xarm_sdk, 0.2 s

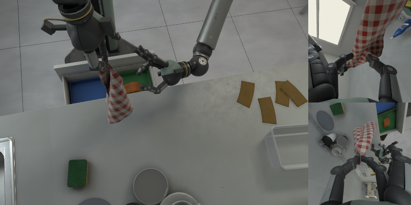R 606 32 1245, 20 18 -96, -95 27 -15, 0, tips 0 -8 146, 23 77 145, 0 8 148, -23 87 142. L 556 146 1020, 19 -95 24, 90 8 -42, 29, tips 0 24 145, 23 -103 129, 0 -23 147, -23 -100 131. Base. Camera 927 49 1786, -34 14 -93, 21 98 7
right.set_servo_cartesian([605.8, 31.8, 1244.7, -171.3, 12.8, -103.9])
right.set_gripper_position(0)
right.move_thumb(0.0, -7.7, 145.7)
right.move_index(23.0, 77.2, 145.2)
right.move_middle(0.0, 8.3, 147.8)
right.move_ring(-23.0, 86.6, 141.6)
left.set_servo_cartesian([556.1, 145.9, 1019.9, -60.6, 61.1, -142.4])
left.set_gripper_position(196)
left.move_thumb(0.0, 24.2, 145.1)
left.move_index(23.0, -102.7, 129.1)
left.move_middle(0.0, -22.5, 146.6)
left.move_ring(-23.0, -100.1, 131.4)
base.move(0.0, 0.0, 0.0)

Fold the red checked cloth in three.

right.set_servo_cartesian([602.0, 31.4, 1249.0, -170.9, 12.2, -102.3])
right.set_gripper_position(2)
right.move_thumb(0.0, 7.9, 138.2)
right.move_index(23.0, 78.1, 145.0)
right.move_middle(0.0, -15.1, 135.6)
right.move_ring(-23.0, 89.5, 139.3)
left.set_servo_cartesian([575.1, 135.6, 1025.9, -52.5, 51.7, -144.6])
left.set_gripper_position(205)
left.move_thumb(0.0, 24.5, 145.1)
left.move_index(23.0, -103.1, 128.7)
left.move_middle(0.0, -23.5, 146.6)
left.move_ring(-23.0, -103.3, 128.3)
